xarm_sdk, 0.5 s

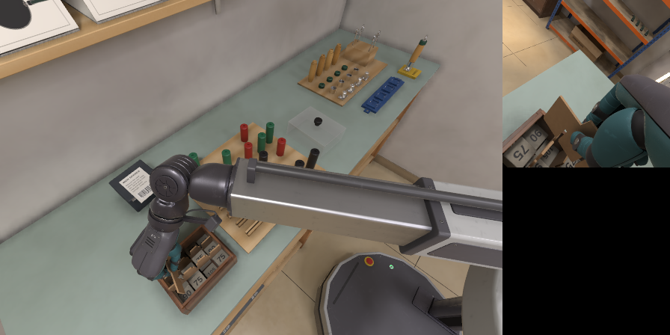R 648 510 1004, -1 -1 -100, -14 99 0, 0, tips 20 44 120, 18 56 121, 5 50 121, -8 26 70, -17 31 63. Base. Camera 438 480 1538, 39 -43 -81, -74 -67 0
arm.set_servo_cartesian([648.4, 510.4, 1003.7, -179.7, -0.9, -172.0])
arm.set_gripper_position(0)
arm.move_thumb(20.2, 43.5, 119.9)
arm.move_index(18.3, 55.9, 121.1)
arm.move_middle(5.3, 50.1, 120.7)
arm.move_ring(-8.0, 26.3, 70.4)
arm.move_little(-16.8, 30.8, 62.7)
base.move(0.0, 0.0, 0.0)

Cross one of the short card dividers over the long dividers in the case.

arm.set_servo_cartesian([648.8, 508.8, 1016.4, -179.7, -0.9, -172.5])
arm.move_thumb(19.3, 69.9, 104.5)
arm.move_index(19.8, 39.3, 114.9)
arm.move_middle(5.3, 39.5, 114.8)
arm.move_ring(-8.2, 26.0, 68.9)
arm.move_little(-16.0, 31.3, 64.0)
base.move(0.1, -0.1, 0.0)
